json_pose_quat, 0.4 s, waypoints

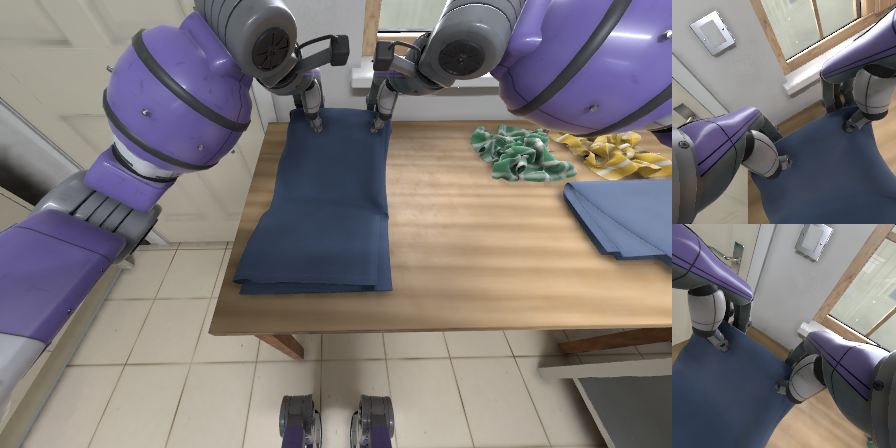R 581 -73 975, 11 16 -98, 98 14 13, 1, tips 17 43 122, 21 60 125, 3 59 125, -12 54 122. L 581 34 975, 10 -14 -98, -99 3 -11, 1, tips 17 -44 122, 21 -60 125, 5 -59 125, -13 -55 122. Base. Head 0 54. Camera 183 0 1213, 58 0 -81, 0 -100 0
{"right": {"position": [0.581, -0.073, 0.975], "rotation": [0.012, -0.649, -0.754, -0.095], "gripper": 0.001, "thumb": [0.017, 0.043, 0.122], "index": [0.021, 0.060, 0.125], "middle": [0.003, 0.059, 0.125], "ring": [-0.012, 0.054, 0.122]}, "left": {"position": [0.581, 0.034, 0.975], "rotation": [0.014, 0.690, -0.719, 0.087], "gripper": 0.001, "thumb": [0.017, -0.044, 0.122], "index": [0.021, -0.060, 0.125], "middle": [0.005, -0.059, 0.125], "ring": [-0.013, -0.055, 0.122]}, "base": [0.000, 0.000, 0.000], "head": [-0.001, 0.950]}

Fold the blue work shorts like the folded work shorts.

{"right": {"position": [0.575, -0.074, 0.975], "rotation": [0.012, -0.649, -0.755, -0.094], "gripper": 0.000, "thumb": [0.018, 0.064, 0.111], "index": [0.020, 0.043, 0.118], "middle": [0.004, 0.051, 0.121], "ring": [-0.012, 0.054, 0.121]}, "left": {"position": [0.576, 0.034, 0.976], "gripper": 0.000, "thumb": [0.018, -0.064, 0.112], "index": [0.020, -0.043, 0.119], "middle": [0.004, -0.053, 0.122]}, "base": [0.000, 0.000, 0.001]}
